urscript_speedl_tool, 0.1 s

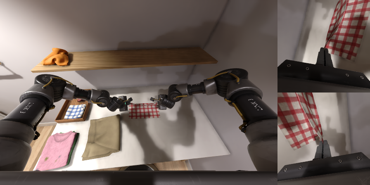R 171 643 465, -5 83 56, -1 -56 83, 2. L -84 643 457, 35 75 56, 11 56 -82, 2. Base. Head 0 48. Camera 1525, 0 74 67, 100 0 0

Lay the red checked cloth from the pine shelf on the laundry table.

speedl(in_tool([0.000, -0.073, 0.013, -0.05, -0.02, 0.03]), a=5) # right
rq_move(248) # right
speedl(in_tool([-0.012, 0.077, 0.014, 0.05, 0.03, 0.05]), a=5) # left
rq_move(248) # left
set_base([0.000, 0.000, 0.00])
set_head([0.00, 0.00])
